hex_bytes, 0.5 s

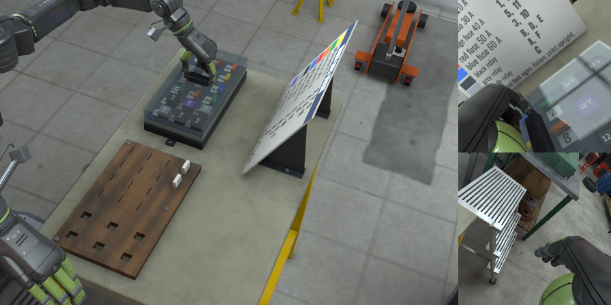R -225 856 494, 0 100 0, 90 0 -45, 96, tips 15 -12 123, 21 106 124, 4 106 125, -13 107 122, -28 104 102. L -6 1059 1244, -1 100 1, -92 -1 39, 35, tips 16 -13 124, 16 -82 126, 6 -45 63, -10 -43 56, -22 -41 51. Camera 1138, 5 73 68, 100 -7 0

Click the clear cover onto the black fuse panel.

7EA7EA7FA80080080100080080080080080080080080080080080080080080080081080E8D680F7ED800CB381374179D81D8B1790800800800800800800800800800
